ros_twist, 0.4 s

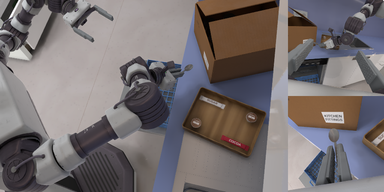R 663 -42 990, 81 1 -59, 3 -100 2, 8. L 463 204 1169, 38 -92 -7, -93 -38 -1, 104. Camera 343 -536 2035, 12 42 -90, 85 -51 -12

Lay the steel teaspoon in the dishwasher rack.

right_twist: {linear: {x: 0.025, y: 0.156, z: -0.060}, angular: {x: -0.01, y: 0.01, z: 0.71}}
right_gripper: {position: 0.000}
left_twist: {linear: {x: 0.000, y: 0.000, z: 0.000}, angular: {x: 0.00, y: 0.00, z: 0.00}}
left_gripper: {position: 0.104}
